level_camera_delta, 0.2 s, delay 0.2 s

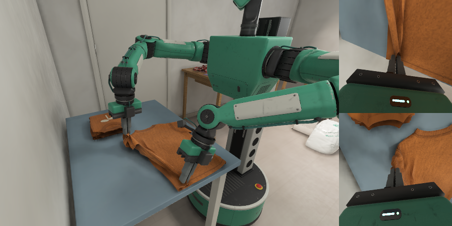R -166 351 553, -5 100 -4, 79 7 61, 3. L 49 409 374, -36 90 -23, 77 43 48, 3. Base. Camera 433, 0 44 90, 100 0 0

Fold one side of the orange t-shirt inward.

R530500520494510509501 L500500500500500500501 B500500500
